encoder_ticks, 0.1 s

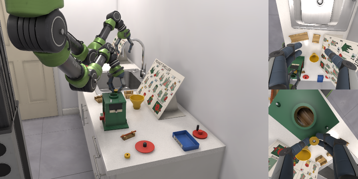R joints -60 43 62 -40 -109 -89, 438 281 178, -2 2 -100, -74 67 3, 16, tips 0 -16 144, 12 15 145, -12 18 146. L joints 41 43 90 27 -100 148, 577 589 332, 0 0 -100, 100 -6 0, 62, tips 0 40 146, 12 -39 147, -12 -39 147. Torso joints 774. Base. Camera 115 -904 709, 32 86 -39, 94 -33 3
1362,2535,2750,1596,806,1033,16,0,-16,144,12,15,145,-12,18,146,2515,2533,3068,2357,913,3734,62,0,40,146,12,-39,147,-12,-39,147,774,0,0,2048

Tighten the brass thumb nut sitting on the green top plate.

1362,2536,2750,1597,808,1030,2,0,-10,141,12,9,143,-12,10,144,2515,2534,3067,2357,913,3733,62,0,41,145,12,-39,147,-12,-39,147,774,0,0,2048
